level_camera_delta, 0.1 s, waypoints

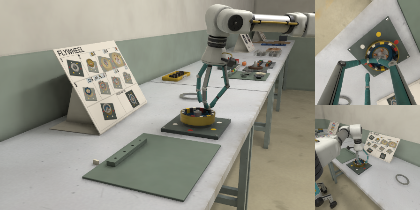R 175 292 1078, -7 99 12, -100 -7 3, 31, tips 0 -8 200, 9 6 200, -40 24 199. Base. Camera 356, 0 26 96, 100 0 0

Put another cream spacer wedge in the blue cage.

R501502500500500501485t500502499i498498499m500500500 B500501500
